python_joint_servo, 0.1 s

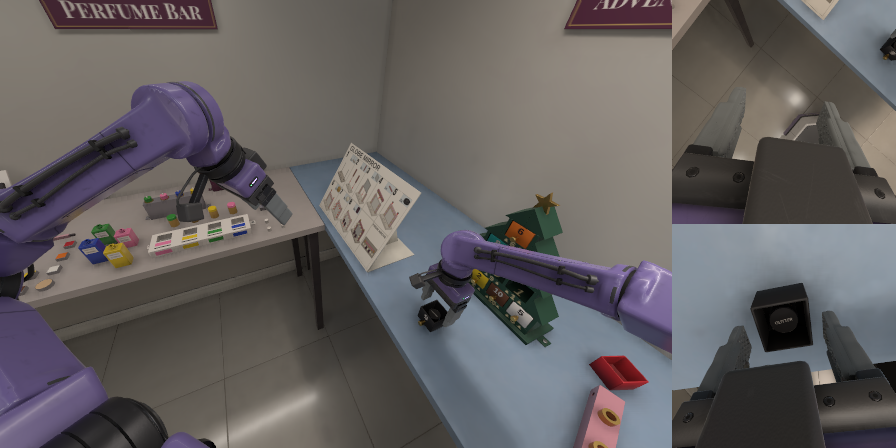R joints 114 14 50 80 -37 -75 116, 558 -74 910, 0 0 -100, -70 -71 0, 72. L joints 155 77 63 120 -38 -110 64, 439 299 1199, 45 -12 -88, -25 -97 0, 72. Torso joints 741. Base. Camera 130 33 1469, 72 30 -62, 38 -93 0
right.servo_j([1.982, 0.236, 0.865, 1.388, -0.645, -1.310, 2.017])
right.gripper.move(0.072)
left.servo_j([2.698, 1.347, 1.103, 2.097, -0.661, -1.912, 1.119])
left.gripper.move(0.072)
torso.move(0.741)
base.move(0.000, 0.000, 0.000)

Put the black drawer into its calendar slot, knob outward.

right.servo_j([2.022, 0.204, 0.839, 1.429, -0.691, -1.284, 2.075])
left.servo_j([2.698, 1.349, 1.103, 2.098, -0.661, -1.913, 1.119])
